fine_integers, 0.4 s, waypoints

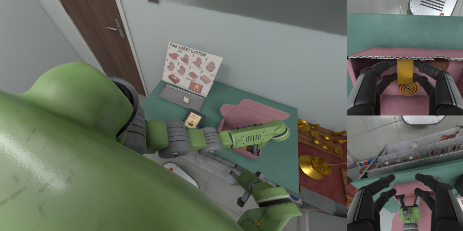R 304 -192 946, 37 0 -93, 0 100 0, 43, tips 19 -29 147, 18 30 147, -18 29 147, -18 -29 147. L 507 -174 835, -1 1 -100, -21 98 1, 30, tips 19 23 146, 18 -23 146, -18 -23 146, -18 23 146. Base. Camera 83 41 1554, 38 31 -87, 64 -77 0
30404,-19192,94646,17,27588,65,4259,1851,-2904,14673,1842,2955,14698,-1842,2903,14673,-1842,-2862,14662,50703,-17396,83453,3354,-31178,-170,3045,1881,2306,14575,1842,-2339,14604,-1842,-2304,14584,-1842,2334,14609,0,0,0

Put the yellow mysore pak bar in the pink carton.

30420,-19234,94630,14,27578,58,4240,1851,-2908,14669,1842,2924,14692,-1842,2965,14654,-1842,-2870,14657,50754,-17396,82061,3352,-31232,-55,1548,1881,1956,14475,1842,-1789,14454,-1842,-1754,14434,-1842,1784,14459,-2,13,1
